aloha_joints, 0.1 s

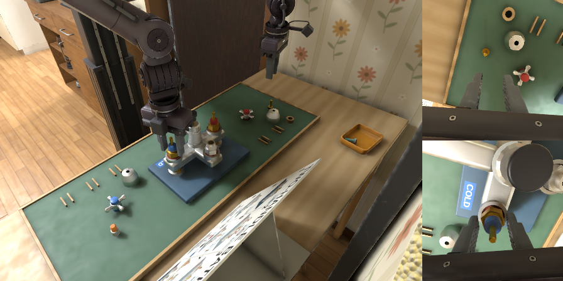R joints 97 13 -131 90 -50 6 -129, 465 -73 112, 0 -1 -100, 89 45 -1, 39. L joints 100 66 -124 107 -65 -3 -30, 418 341 159, 0 0 -100, 37 -93 0, 28. Torso joints 835. Base. Camera 934 -297 580, -60 45 -66, 62 78 -4
[1.737, 1.160, -2.161, 1.859, -1.129, -0.058, -0.530, 0.26, 1.685, 0.220, -2.293, 1.568, -0.878, 0.112, -2.259, 0.35, 0.835, 0.000, 0.000, 0.000]

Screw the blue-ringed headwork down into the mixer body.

[1.737, 1.160, -2.161, 1.860, -1.129, -0.059, -0.530, 0.26, 1.701, 0.214, -2.317, 1.579, -0.848, 0.121, -2.376, 0.01, 0.835, 0.000, 0.000, 0.000]
